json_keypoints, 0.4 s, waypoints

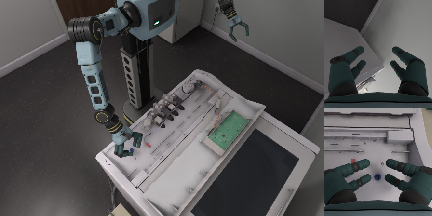R 474 -550 1015, 67 2 -74, 3 -100 0, 27, tips 19 -22 109, 19 22 109, -19 22 109, -19 -22 109. L 400 440 1016, 76 -7 -65, 55 60 58, 60, tips 19 38 131, 19 -38 131, -19 -38 131, -19 38 131. Camera 776 -726 1902, -35 40 -84, 73 68 2
{"right": {"points": [393.2, -552.9, 1103.7, 473.0, -526.6, 1014.7, 474.5, -574.0, 1014.8], "thumb": [18.6, -21.8, 109.2], "index": [18.6, 21.7, 109.1], "middle": [-18.6, 22.0, 109.1], "ring": [-18.6, -22.1, 109.4]}, "left": {"points": [308.9, 447.6, 1093.9, 421.9, 463.8, 1039.5, 378.3, 415.5, 993.2], "thumb": [18.6, 38.2, 131.2], "index": [18.6, -37.8, 131.2], "middle": [-18.6, -37.5, 131.1], "ring": [-18.6, 37.6, 131.0]}}

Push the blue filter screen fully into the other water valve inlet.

{"right": {"points": [391.8, -551.1, 1087.1, 471.6, -524.9, 998.1, 473.2, -572.1, 998.2], "thumb": [18.6, -21.8, 109.1], "index": [18.6, 21.8, 109.0], "middle": [-18.6, 22.0, 109.0], "ring": [-18.6, -22.1, 109.3]}, "left": {"points": [308.8, 447.4, 1093.9, 422.0, 463.8, 1039.8, 378.2, 415.2, 993.1], "thumb": [18.6, 38.4, 131.2], "index": [18.6, -37.7, 131.2], "middle": [-18.6, -37.6, 131.0]}}
